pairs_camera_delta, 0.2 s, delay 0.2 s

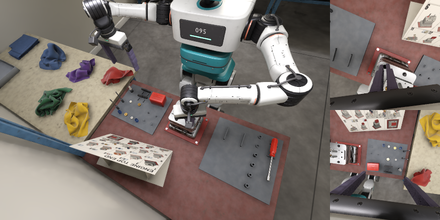R -194 -222 730, 15 46 87, -87 -36 34, 128. L 121 68 744, 15 46 88, -99 11 11, 9. Base. Camera 866, -15 -46 -88

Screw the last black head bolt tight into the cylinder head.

R: position x=+0 y=+0 z=+0 | L: position x=+1 y=+1 z=-1 rotation rx=+0.9 ry=+2.8 rz=+5.3 grip=+15 | base forward=+0 left=+0 turn_left=+0.0
